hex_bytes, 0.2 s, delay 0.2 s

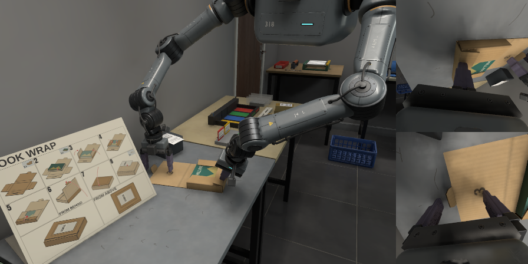R -174 564 996, 4 100 1, 97 -4 -25, 94. L 80 542 883, -23 82 53, -90 -39 22, 0. Base. Camera 1392, -1 38 92, 100 2 0

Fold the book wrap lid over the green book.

8018007FA800800800000800800800800800800FF1800800800
